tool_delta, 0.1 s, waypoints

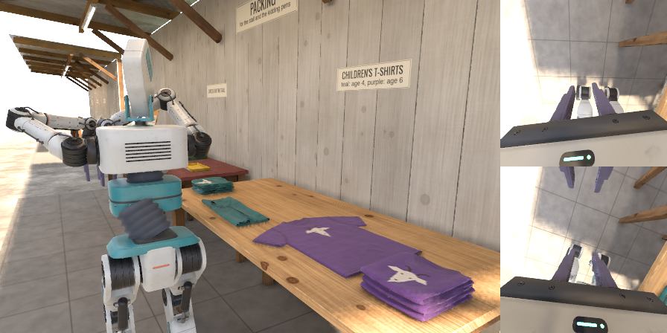R -640 343 1513, -4 100 5, 76 0 65, 42. L -754 344 1616, 5 100 -5, 77 0 64, 42. Base. Camera 506, 0 18 98, 100 0 0

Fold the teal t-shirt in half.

R500499500500500499500 L500501500500500502500 B605500499
